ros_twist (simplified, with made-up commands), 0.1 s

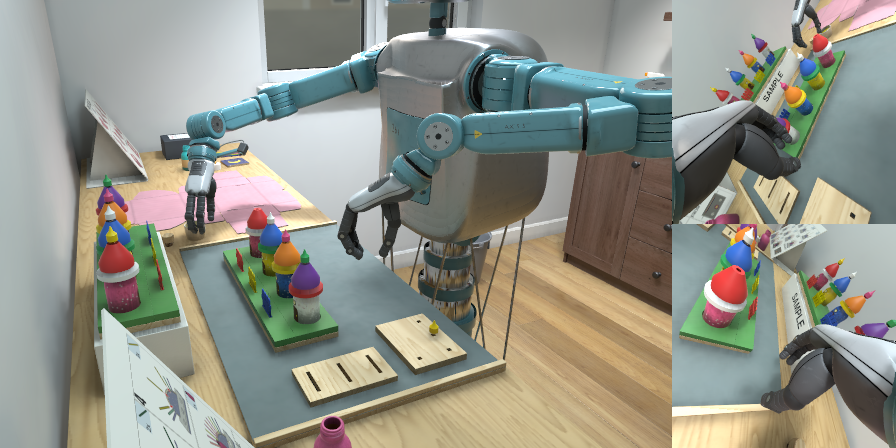R 589 -116 86, 1 0 -100, 50 86 1, 60, tips 15 9 124, 21 84 126, 4 84 125. L 386 307 155, 0 0 -100, -87 50 0, 25, tips 15 -26 124, 21 -66 125, 4 -67 125. Base. Camera 753 1012 520, -37 -85 -37, -92 40 -1

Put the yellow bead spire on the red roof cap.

right_twist: {linear: {x: 0.000, y: 0.000, z: 0.000}, angular: {x: 0.00, y: 0.00, z: 0.00}}
right_gripper: {position: 0.060}
right_thumb: {thumb_x: 0.000, thumb_y: 0.000, thumb_z: 0.000}
right_index: {index_x: 0.000, index_y: 0.000, index_z: 0.000}
right_middle: {middle_x: 0.000, middle_y: 0.000, middle_z: 0.000}
left_twist: {linear: {x: -0.137, y: 0.169, z: -0.050}, angular: {x: -0.02, y: -0.05, z: 0.00}}
left_gripper: {position: 0.026}
left_thumb: {thumb_x: 0.000, thumb_y: 0.000, thumb_z: 0.000}
left_index: {index_x: 0.000, index_y: 0.000, index_z: 0.000}
left_middle: {middle_x: 0.000, middle_y: 0.000, middle_z: 0.000}
cmd_vel: {linear: {x: 0.000, y: 0.000}, angular: {z: 0.00}}
